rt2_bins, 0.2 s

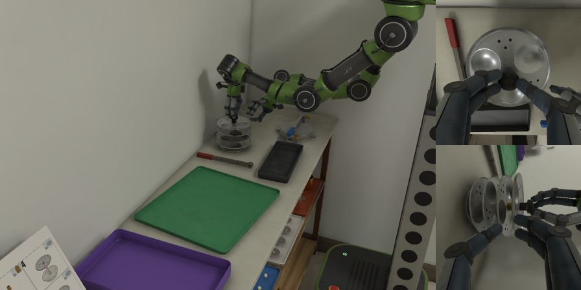R 632 -4 115, 37 89 -26, 10 24 97, 16, tips 0 -17 146, 12 16 146, -12 16 147. L 677 100 158, 1 1 -100, -8 -100 -1, 20, tips 0 20 145, 12 -18 147, -12 -18 146. Base. Camera -6 1887 964, 35 -82 -45, -92 -40 2

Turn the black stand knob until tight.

0 128 128 128 128 128 128 222 128 128 128 128 128 128 128 128 128 128 128 134 127 128 103 215 128 128 128 128 128 128 128 128 128 128 128 128
